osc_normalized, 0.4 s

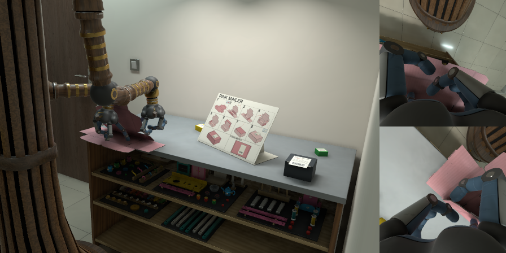R 565 -201 871, 0 -9 -100, 8 99 -9, 89, tips 0 35 122, 34 0 132, -1 143 159, -34 0 132. L 404 25 844, -17 10 -98, -87 45 20, 90, tips 0 -34 122, 34 0 132, 2 -144 158, -34 0 132. Base. Camera -820 -1173 1447, 84 46 -29, 49 -87 4

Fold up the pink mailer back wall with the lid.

[0.000, 0.000, 0.000, 0.000, 0.000, 0.000, 0.24, 0.000, 0.000, 0.000, 0.000, 0.000, 0.000, 0.000, 0.000, 0.000, 0.000, 0.000, 0.000, -0.001, 0.002, 0.000, 0.000, 0.000, 0.000, 0.24, 0.000, 0.000, 0.000, 0.000, 0.000, 0.000, -0.029, 0.004, -0.001, 0.000, 0.000, 0.000, 0.000, 0.000, 0.000]
